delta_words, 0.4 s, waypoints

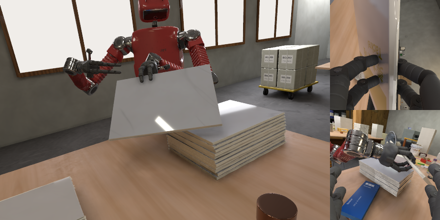R -277 120 1087, 93 7 -36, -34 -21 -92, 126, tips 18 -74 147, 18 74 147, -18 74 147, -18 -74 147. L -88 163 887, -7 20 -98, -16 -97 -19, 8, tips 19 7 145, 18 -17 146, -18 -15 146, -18 8 146. Camera 455, -3 31 95, 100 9 0

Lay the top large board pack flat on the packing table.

R away 1 tipaway 0 L left 102 down 54 near 42 tipaway 3 cw 25 tipleft 3 close 8t500475484i500541475m500539475r500462472
